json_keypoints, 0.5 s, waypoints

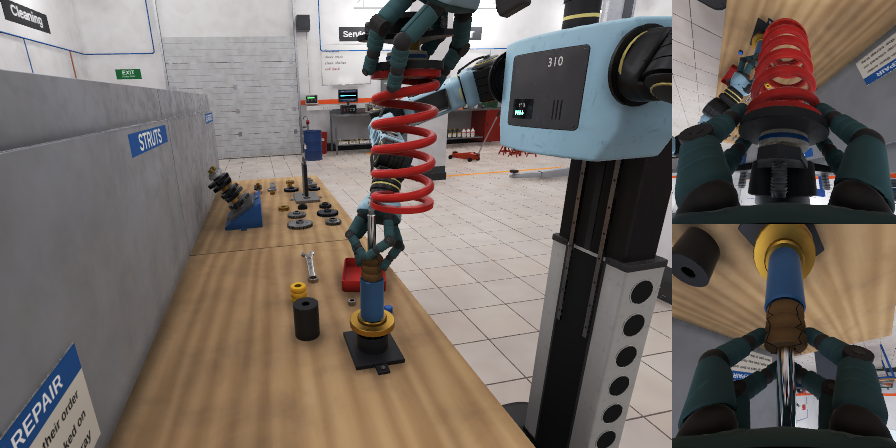R 495 45 971, 39 47 -79, -77 64 0, 33, tips 19 -23 130, 19 26 131, -19 5 125, -19 -5 125. L 500 219 1291, 25 -47 -85, 88 48 -1, 66, tips 20 38 130, 19 -44 131, -19 -43 131, -19 43 131. Base. Camera 696 687 1264, -20 -93 -31, -97 22 -3
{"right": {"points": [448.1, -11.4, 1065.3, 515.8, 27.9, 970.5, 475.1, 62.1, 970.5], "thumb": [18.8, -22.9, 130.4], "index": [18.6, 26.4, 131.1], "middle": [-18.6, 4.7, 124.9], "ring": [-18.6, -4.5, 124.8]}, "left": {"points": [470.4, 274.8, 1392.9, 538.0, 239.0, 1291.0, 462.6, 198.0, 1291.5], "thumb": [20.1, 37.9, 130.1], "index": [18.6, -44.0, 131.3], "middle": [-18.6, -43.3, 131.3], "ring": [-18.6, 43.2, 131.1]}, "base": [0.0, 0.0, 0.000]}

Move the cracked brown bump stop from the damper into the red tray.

{"right": {"points": [446.7, -12.3, 1127.5, 508.9, 31.6, 1032.7, 479.5, 56.3, 1032.6], "thumb": [18.2, 15.6, 107.9], "index": [18.6, -28.6, 91.1], "middle": [-18.6, -26.2, 98.9], "ring": [-18.6, 26.4, 98.8]}, "left": {"points": [468.5, 275.4, 1397.9, 529.7, 236.0, 1296.1, 467.4, 202.1, 1296.4], "thumb": [18.9, 1.4, 118.6], "index": [18.6, 17.1, 104.3], "middle": [-18.6, 16.2, 105.2], "ring": [-18.6, -16.4, 105.2]}}
